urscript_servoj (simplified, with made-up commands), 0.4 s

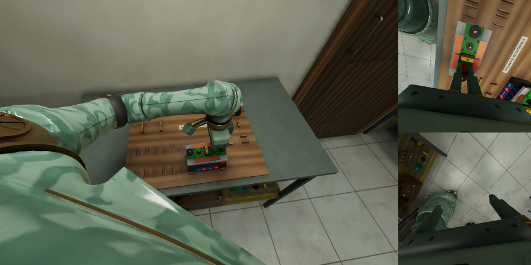R joints 8 42 12 115 152 165 114, 355 -434 145, 0 0 -100, 0 -100 0, 110. L joints 49 34 -58 116 105 -134 -113, 389 150 126, 0 0 -100, 75 66 0, 13. Torso joints 361. Base. Head 32 55. Camera 119 39 607, 49 31 -82, 54 -84 0
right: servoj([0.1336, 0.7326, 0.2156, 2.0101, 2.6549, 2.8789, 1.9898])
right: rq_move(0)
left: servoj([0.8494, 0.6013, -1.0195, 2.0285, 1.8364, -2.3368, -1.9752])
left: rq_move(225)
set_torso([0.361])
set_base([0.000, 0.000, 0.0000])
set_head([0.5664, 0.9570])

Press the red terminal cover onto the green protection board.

left: servoj([0.8239, 0.5987, -1.0114, 2.0202, 1.8030, -2.3231, -2.0094])
left: rq_move(255)
set_base([0.000, 0.000, 0.0003])
